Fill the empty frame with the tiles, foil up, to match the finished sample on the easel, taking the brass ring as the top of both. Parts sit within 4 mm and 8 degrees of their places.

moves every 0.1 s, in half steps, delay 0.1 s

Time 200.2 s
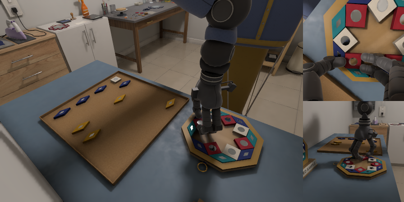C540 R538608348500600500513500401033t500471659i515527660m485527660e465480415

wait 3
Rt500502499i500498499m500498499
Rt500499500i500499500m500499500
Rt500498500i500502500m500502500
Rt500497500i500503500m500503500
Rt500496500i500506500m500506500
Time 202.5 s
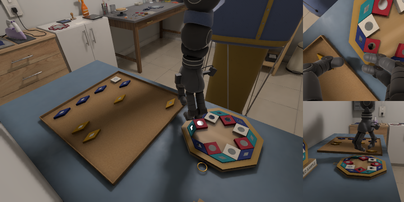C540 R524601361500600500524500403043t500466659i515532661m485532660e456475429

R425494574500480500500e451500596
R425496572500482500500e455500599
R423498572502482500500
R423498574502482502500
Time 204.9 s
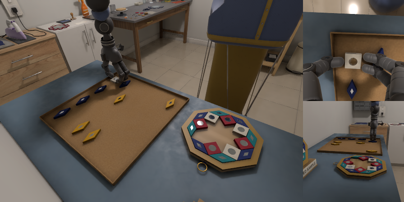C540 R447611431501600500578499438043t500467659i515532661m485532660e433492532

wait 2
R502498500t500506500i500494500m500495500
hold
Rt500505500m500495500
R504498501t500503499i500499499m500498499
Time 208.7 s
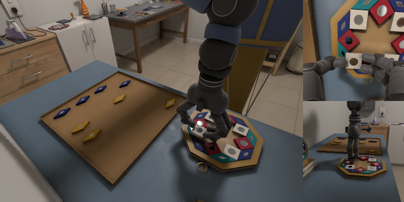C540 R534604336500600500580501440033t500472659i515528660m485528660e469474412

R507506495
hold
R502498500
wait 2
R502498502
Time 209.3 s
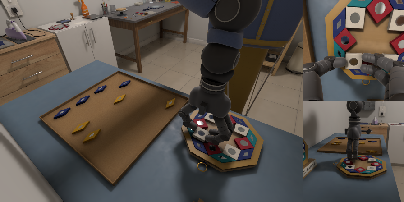C540 R535606335500600500580500440033t500472659i515528660m485528660e470476410

R499500504
hold
R502500502
R504504501
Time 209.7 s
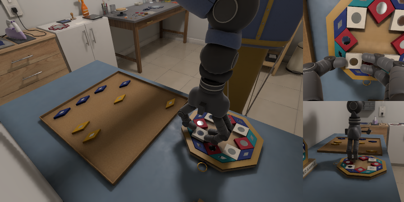C540 R535606336500600500580500440033t500472659i515528660m485528660e470476411

R504506501
R502506500500502500500
R502504500
R500502500500500500500
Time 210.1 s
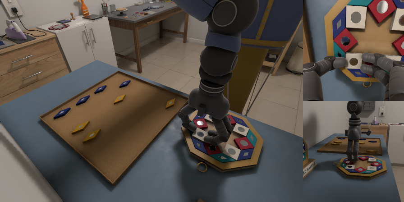C540 R535608336500600500579500439033t500472659i515528660m485528660e470477410

hold
R500498500
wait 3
Rt500503498i500497499m500498499
Rt500499500i500499500m500499500
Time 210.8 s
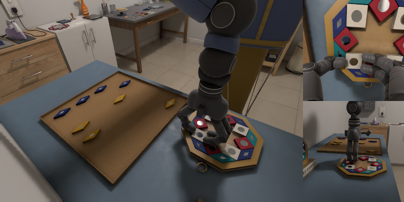C540 R534608336500600500579500439033t500472659i515528660m485528660e470478410

Rt500498500i500502500m500502500
Rt500497500i500503500m500503500
Rt500495500i500504500m500504500
Ri500503500
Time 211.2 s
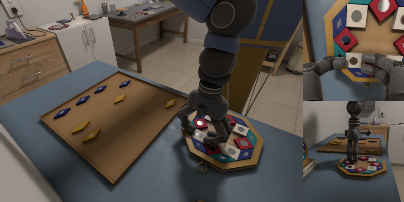C540 R534608336500600500579500439037t500470658i515529660m485529660e470478410

hold
hold
R502494500
R502490500
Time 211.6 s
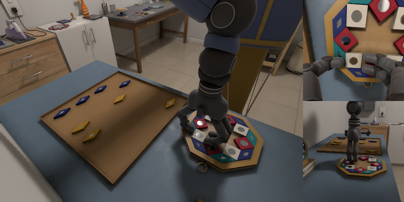C540 R534608336500600500579500439043t500467658i515532660m485532660e470478410

R499482504
R494476511
R482472525
R469474542e469484542
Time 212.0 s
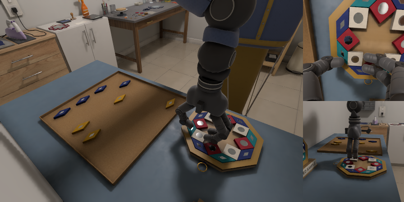C540 R533606336500600500579500439043t500466658i515532660m485532660e469476412

R453480559500502500500e457486558
R440486573e445492574
R432488580502502500500e441496584
R431492584502502500500e442498590
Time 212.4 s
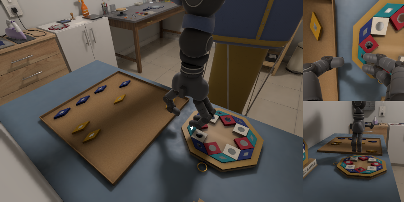C540 R522601350500600499579500438043t500466658i515532660m485532660e460472424

R431496584e443502594
R434496582502502500500e447504595
R434498582502502500500e451508596
R431500584502502500500e454508601
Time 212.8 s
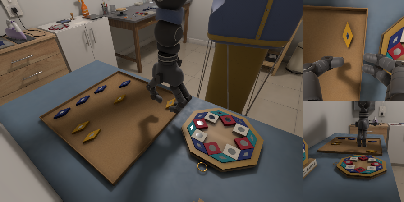C540 R507601367500600500578500437043t500466658i515532660m485532660e448472444

R432500582e458510603
R432502582502502500500e464514601
R434502582e468514604
R434504582
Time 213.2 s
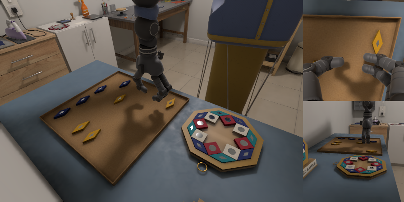C540 R492602384500600500577499437043t500466658i515532660m485532660e439474466

R434504582500502502500
R432506582
R431508584502502500500e485524609
R431512584502502500500e492524605
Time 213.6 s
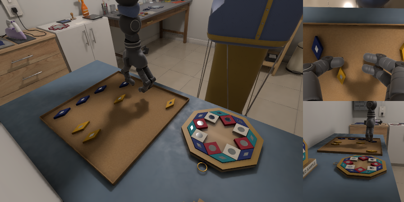C540 R479603399500600499577499436043t500466658i515532660m485532660e433479490

R439512575
R447514565502502502500
R459514549
R472516535
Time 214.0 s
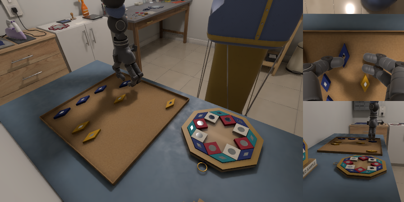C540 R464607417500600500576499435043t500466658i515532660m485532660e432484511

R485516521
R494512511
R499508504
R502504502
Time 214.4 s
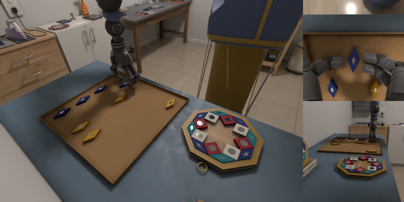C540 R460610421500600500576500435043t500466658i515532660m485532660e432487517

R502502502
hold
R504498501
hold
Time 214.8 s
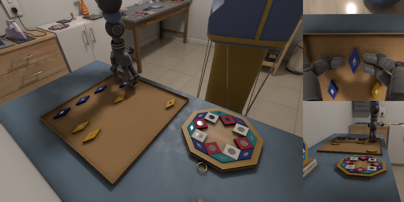C540 R460611421500600500576500435043t500466658i515532660m485532660e432488517

hold
hold
Rt500511500i500491500m500491500
Rt500514500i500488500m500488500
Rt500508500i500492500m500492500
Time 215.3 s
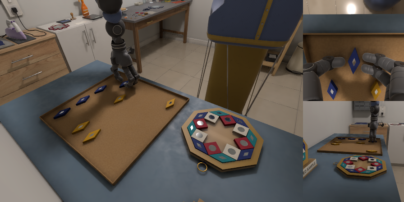C540 R460611421500600500576500435039t500469659i515530660m485530660e432488517

Rt500501499i500499499m500499499
Rt500504497i500496497m500496497
Rt500509495i500492496m500492496
Rt500510495i500491496m500491496
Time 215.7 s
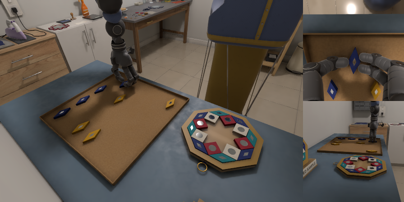C540 R460611421500600500576500435022t500478658i515522659m485522659e432488517

Ri500493497
R502494500t500508496i500494498m500492497
R502490498t500507497i500495499
R509484494m500493498e501490494
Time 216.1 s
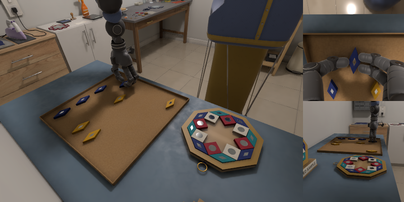C540 R460611421500600500576500435021t500478658i515520659m485522659e432488517

R517478485500498500500
R531474472500496500500t500506497i500496499m500494498
R543474460500494500500
R557476445500492500500t500505497i500497498
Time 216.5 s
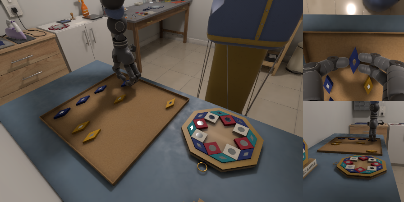C540 R465607417500600500577500436020t500478658i515520660m485522660e432485513

R568480431500490500500e504468405
R575482424500490500500m500495497
R578484420500490500500m500495498
R580488423498488498500e518480395
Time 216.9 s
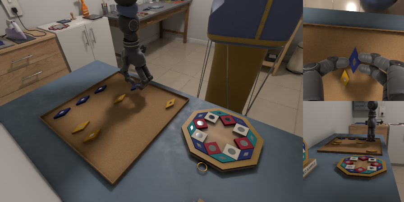C540 R477604404499600500581501441020t500478658i515520659m485522660e433478493

R578488422498488498500
R577490424498488500500
R580492423500488500500
R580492421498488500500e534488399
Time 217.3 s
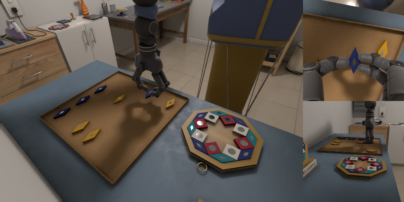C540 R495602386500600500586501449020t500478658i515520659m485522660e438474469

R578492420498488500500e540492398
R578494422498490500500i500497499e541494404
R580496423500490498500e545498405
R577494424498488498500e550500408
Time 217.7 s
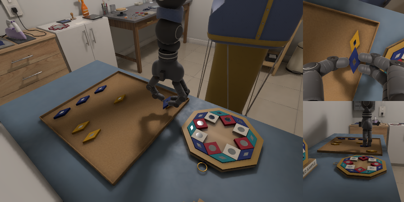C540 R509601371499600500589501455020t500478658i515520659m485522660e447471446

R578496422498488500500e552502411
R578498422498488500500e556504412
R580500423498488500500t500504498e557506416
R580500423498490500500e561510417
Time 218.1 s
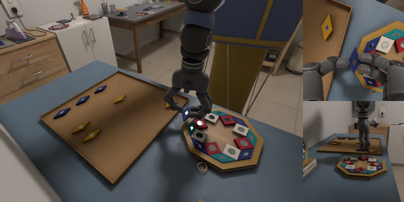C540 R527601352500600501593500464020t500478658i515520659m485522660e459470426

R577502424500490500500t500505497m500494497e564510420
R573504427500490500500t500504498m500495498e563512425
R564508438498490500500e556514438
R551510452498492500500
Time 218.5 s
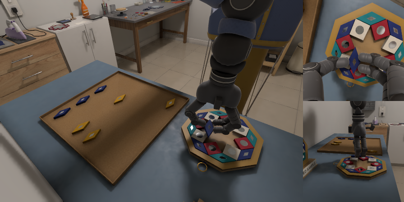C540 R541602338500600501595500470020t500478658i515520659m485522660e473471409

R536510467498494500500t500505497m500494497
R521510478t500504498m500495498
R512510490
R507506497
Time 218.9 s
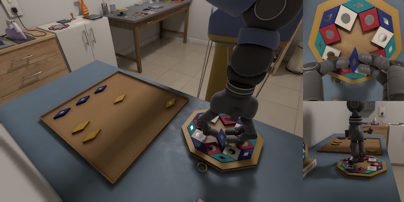C540 R549605330500600501597500474020t500478658i515520659m485522660e481474401

R504502501t500506498i500496499m500494498
hold
R502498500
hold
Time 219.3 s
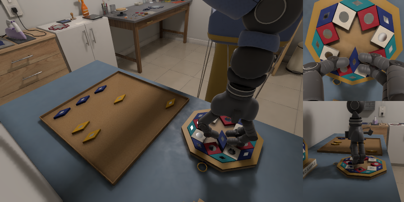C540 R550606330500600500597500474020t500478659i515520660m485522660e481475400

Rt500505497i500497498
hold
Ri500497499
R502498500498498502500t500504497i500498499m500495497
R500500500
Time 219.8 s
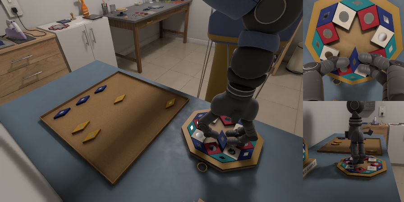C540 R550606330500600500597500474020t500478659i515520659m485522660e481475400

R500500500
R502502500
R502504500
R502506500t500505498i500497499
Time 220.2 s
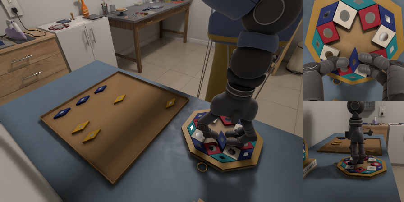C540 R549607329500600499597500475020t500478658i515520659m485522660e481475400

R502506500
R502504498
R501500496
R501498494
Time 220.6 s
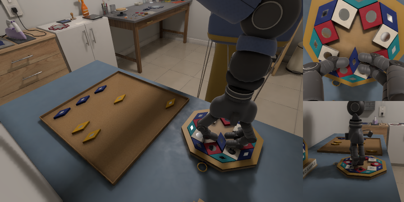C540 R549608329500600499597500475020t500478659i515520659m485522660e481476400

R501498496
hold
hold
Rt500503498i500499499m500497499
Rt500499500i500499500m500499500
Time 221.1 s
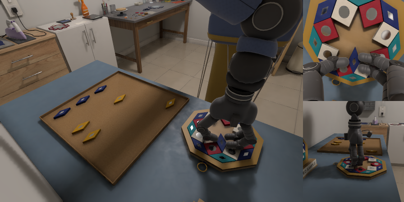C540 R549608328500600499597500475020t500478659i515520659m485522660e481476400

Rt500498500i500502500m500502500
Rt500497500i500503500m500503500
R502496500t500494500i500506500m500506500
Rm500503500
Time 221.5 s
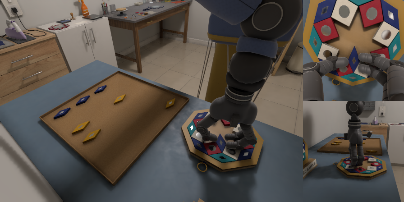C540 R549608328500600499597500475023t500476659i515521659m485523660e481476400

Rt500497500m500502500
hold
R502496500i500501501
R502492500
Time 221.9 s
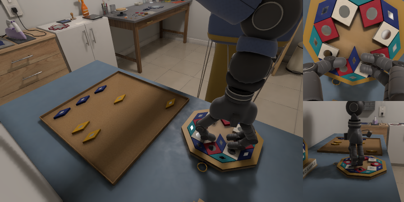C540 R549608328500600499597500475032t500472659i515526659m485526660e481476400

R499484504502500500500
R492476509
R475472519500502500500e479482524
R456474534500504500500e461484541
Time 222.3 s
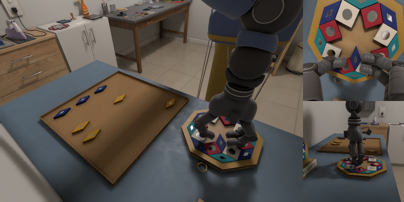C540 R548606329500600500597500475033t500471659i515526660m485527660e481475401

R437480548500506500500e445492556
R420486561500508500500e434494572
R413490565500510500500e430494581
R410492567500510500500e434500582
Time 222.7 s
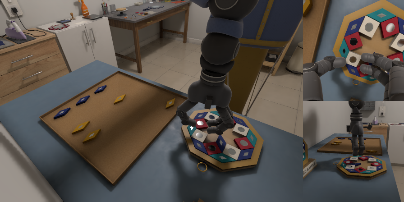C540 R533601340500600499596500470033t500471659i515526660m485527660e470471413

R408494566502508500500e435500586
R408496566502508500500e441502586
R410496567502508500500e445506586
R412498567502508500500e449506587
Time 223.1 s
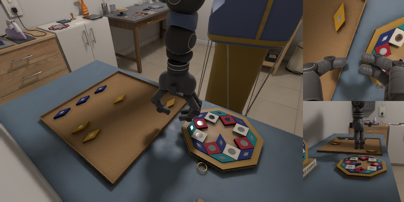C540 R513601353500600499593500464033t500471659i515526660m485527660e456470431

R410498567502510500500e450506594
R408500568500510502500e456508593
R408500568500508502500e457510599
R410500567502508500500e462514594
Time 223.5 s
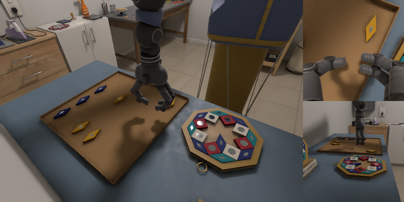C540 R493601367500600499591500458033t500471659i515526660m485527660e445471451

R410502567502510500500e466516593
R411502565502510502500e470514592
R410502567502508502500e474516595
R410502569500508500500e478522595
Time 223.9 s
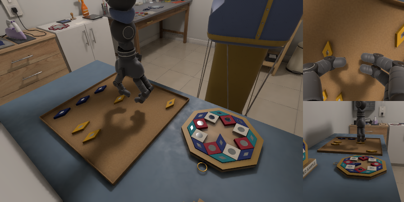C540 R476602380500600500588500453033t500471659i515526660m485527660e438473472

R410504567500508500500e483518590
R408506566502510502500
R411508565502510502500
R410510567502508502500
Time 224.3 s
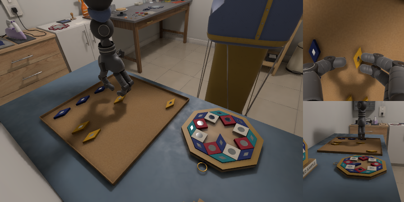C540 R456604394501600500585499448033t500471659i515526660m485527660e433477492

R417510562500508502500e495520573
R430512553500506502500
R445512539502506502500
R461514529
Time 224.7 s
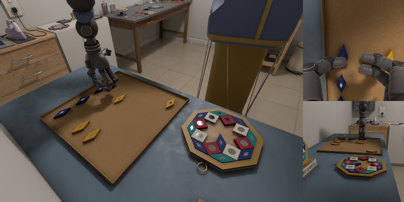C540 R437607407501600500582499443033t500471659i515526660m485527660e432482508

R478512518
R489512512500502502500
R497508505e497522503
R502504502e497524503
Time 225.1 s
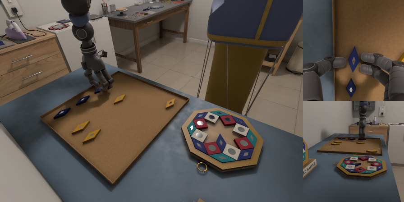C540 R432610411500600500581500441033t500471659i515526660m485527660e432484512

R502502500e498520500
Re500510502
hold
hold
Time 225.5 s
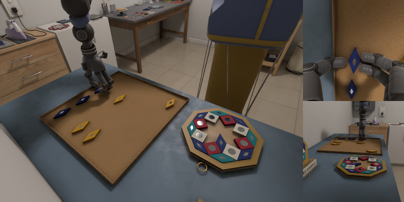C540 R432611411500600500581500441033t500472659i515526660m485527660e431488512

R504498501
hold
hold
R502496500t500506500i500495500m500495500
hold
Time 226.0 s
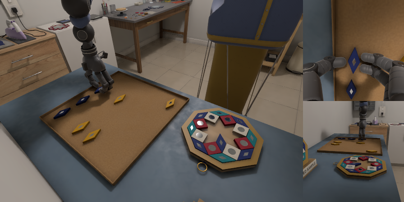C540 R432611411500600500581500441033t500471659i515526660m485527660e431488512

Ri500495500m500495500
Rt500503500i500496500m500495500
hold
Rt500498500i500499500m500499500
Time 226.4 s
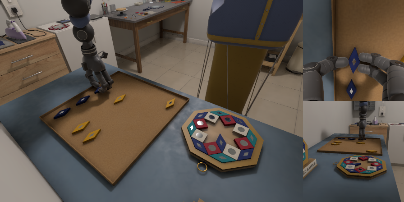C540 R432611411500600500581500441021t500477659i515521660m485521660e431488512

Rt500503498i500497498m500496498
Rt500507496i500494497m500493497
R504494501t500510495i500492496m500491496
R504490499t500508496i500493497m500493497
R511484496500502500500t500506497i500495498m500494498
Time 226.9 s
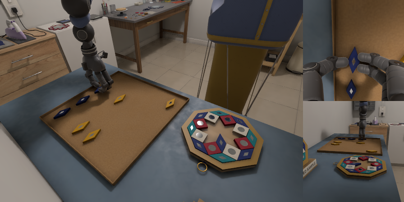C540 R432611411500600500581500441020t500477659i515519660m485520660e431488512

R522478490500504500500t500505497m500495498
R537474479500508500500i500496498
R551476470500514500500t500504498i500496499m500496498
R569478462500518500500i500497499e500488453
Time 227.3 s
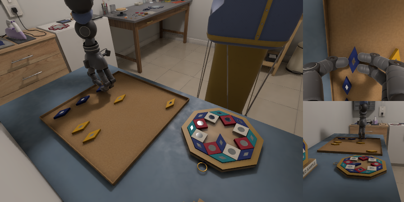C540 R437607408500600500578500438020t500477659i515519660m485520660e432486511

R583482454500522500500i500496499e502480441
R593482446500524500500t500505498i500496498
R595486447500524498500m500495498
R598486445500524498500
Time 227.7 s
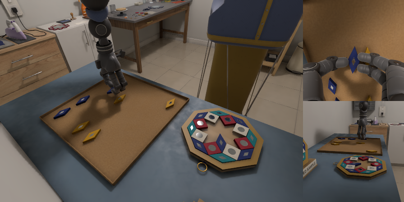C540 R455604397499600500567501426020t500477659i515519660m485520660e432482498

R595490447500524500500m500496498e509490420
R595490447498524500500e513488419
R595490447498526500500e515492419
R597492447498526498500t500504497e520496414
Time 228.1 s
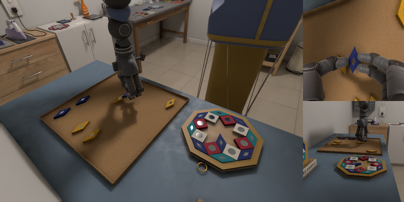C540 R472602387499600500554501416020t500477659i515519660m485520660e434479481

R598492445500524498500e520498414
R596492445500524498500t500504498i500497499e525500411
R595496447498524500500e528500414
R598494445498524500500e533498413
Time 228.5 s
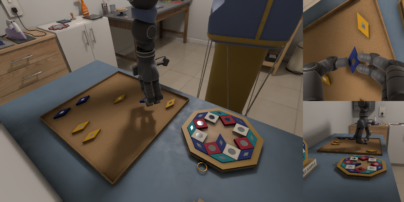C540 R494601374500600501536501407020t500477659i515519660m485520660e440478461

R597496447498524500500
R595496447500524500500
R595496447500524498500e543508413
R598496445498524498500e546506416
